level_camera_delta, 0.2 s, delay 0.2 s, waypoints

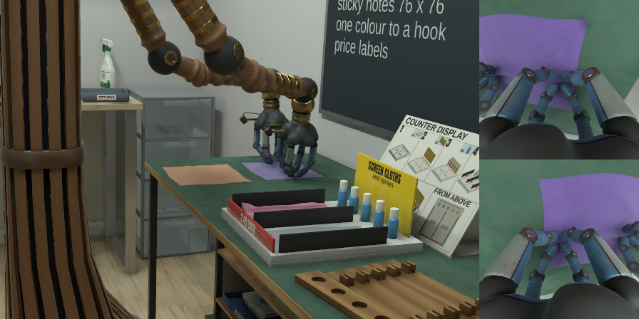R 202 528 2143, -6 99 16, 42 -12 90, 14, tips 0 -17 178, 18 0 179, 0 16 179, -18 1 179. L 140 528 2308, 6 98 -17, -91 13 40, 18, tips 0 19 178, 21 0 179, 0 -18 179, -20 -1 179. Base. Camera 548, 1 23 97, 100 -4 0

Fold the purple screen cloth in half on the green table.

R501502498500501501491t500504500i496500500m500494500r505499500 L499501502501501501492t500496501i494500500m500505500r505501501 B500500500
